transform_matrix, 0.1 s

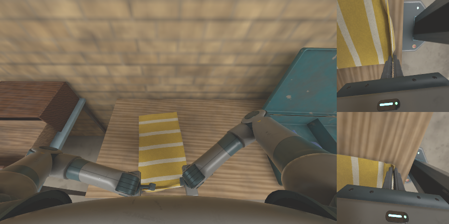R 218 -98 22, 0 0 -100, -99 -11 0, 6. L 189 151 22, 0 0 -100, -99 -12 0, 6. Base. Head 0 54. Camera 127 1 830, 59 0 -81, 0 -100 0
right matrix: 0.114 -0.993 0.003 0.218 -0.993 -0.114 0.001 -0.098 0.000 -0.003 -1.000 0.022; gripper: 0.006
left matrix: 0.119 -0.993 -0.001 0.189 -0.993 -0.119 -0.002 0.151 0.002 0.001 -1.000 0.022; gripper: 0.006
base: 0.000 0.000 0.000
head: 0.000 0.941

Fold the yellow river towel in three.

right matrix: 0.115 -0.993 0.003 0.228 -0.993 -0.115 -0.001 -0.097 0.001 -0.003 -1.000 0.036; gripper: 0.007
left matrix: 0.119 -0.993 0.001 0.200 -0.993 -0.119 -0.001 0.153 0.001 -0.001 -1.000 0.036; gripper: 0.007
